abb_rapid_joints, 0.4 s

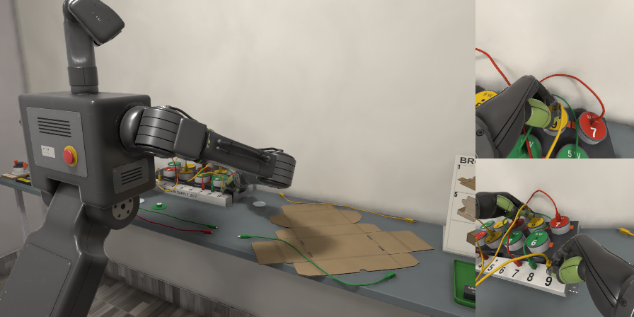R joints 63 36 -90 82 56 -13 79, 582 -34 861, 0 77 -64, 100 0 0, 0, tips 16 39 125, 17 60 127, 7 45 63, -10 43 56, -22 42 51. L joints 54 16 -46 61 27 -41 78, 727 82 911, 34 -61 -71, -89 -46 -3, 0, tips 18 -38 124, 17 -52 126, 6 -44 64, -10 -43 57, -22 -41 52. Torso joints 429. Base. Camera -524 -746 1339, 83 49 -26, 51 -86 0
T_ROB_R: MoveAbsJ [63.2,35.8,-89.8,81.7,55.7,-13.3,79.0], vmax, fine, tool0;
T_ROB_R: g_MoveTo 0.0;
T_ROB_R: Set_thumb [16.1,39.5,125.1];
T_ROB_R: Set_index [17.4,60.2,126.6];
T_ROB_R: Set_middle [6.8,44.8,63.0];
T_ROB_R: Set_ring [-9.8,42.5,55.6];
T_ROB_R: Set_little [-22.0,41.9,50.8];
T_ROB_L: MoveAbsJ [53.6,15.7,-46.5,60.5,26.8,-41.0,77.7], vmax, fine, tool0;
T_ROB_L: g_MoveTo 0.0;
T_ROB_L: Set_thumb [17.8,-37.6,124.1];
T_ROB_L: Set_index [16.5,-52.3,125.6];
T_ROB_L: Set_middle [6.3,-44.4,64.1];
T_ROB_L: Set_ring [-10.1,-42.7,56.8];
T_ROB_L: Set_little [-22.3,-41.1,51.8];
Set_torso [429.2];
Set_base [0.0,0.0,0.0];

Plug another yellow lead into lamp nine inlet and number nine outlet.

T_ROB_R: MoveAbsJ [62.9,35.6,-89.7,81.5,55.4,-13.4,79.1], vmax, fine, tool0;
T_ROB_R: Set_thumb [18.0,59.7,117.2];
T_ROB_R: Set_index [19.1,39.1,118.6];
T_ROB_R: Set_middle [6.8,44.7,63.2];
T_ROB_R: Set_ring [-9.9,42.7,55.5];
T_ROB_R: Set_little [-21.7,42.0,50.7];
T_ROB_L: MoveAbsJ [53.9,17.4,-46.1,63.8,27.9,-44.0,77.5], vmax, fine, tool0;
T_ROB_L: g_MoveTo 11.2;
T_ROB_L: Set_thumb [14.3,-27.9,123.9];
T_ROB_L: Set_index [14.6,-65.5,125.1];
T_ROB_L: Set_middle [6.3,-43.5,73.0];
T_ROB_L: Set_ring [-10.0,-40.4,64.5];
T_ROB_L: Set_little [-21.5,-39.5,58.5];
Set_base [0.1,0.0,0.0];
